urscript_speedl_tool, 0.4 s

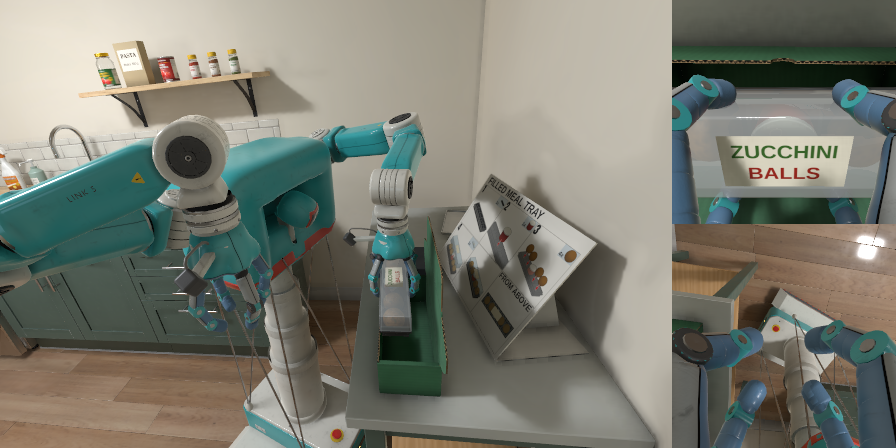R -157 275 349, -1 100 0, -71 0 71, 40, tips 0 -27 123, 26 0 123, 0 26 123, -27 0 123. L 80 422 591, 0 100 0, -60 0 80, 79, tips 0 47 123, 47 0 123, 0 -45 123, -45 0 123. Base. Camera 584, -4 42 91, 99 11 0

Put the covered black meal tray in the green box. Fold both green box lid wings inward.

speedl(in_tool([0.000, 0.000, 0.000, 0.00, 0.00, 0.00]), a=5) # right
rq_move(174) # right
set_thumb([0.000, 0.000, 0.000]) # right
set_index([0.000, 0.000, 0.000]) # right
set_middle([0.000, 0.000, 0.000]) # right
set_ring([0.000, 0.000, 0.000]) # right
speedl(in_tool([-0.018, -0.024, 0.137, 0.03, -0.01, 0.02]), a=5) # left
rq_move(125) # left
set_thumb([0.000, 0.000, 0.000]) # left
set_index([0.000, 0.000, 0.000]) # left
set_middle([0.000, 0.000, 0.000]) # left
set_ring([0.000, 0.000, 0.000]) # left
set_base([0.000, 0.000, 0.000])
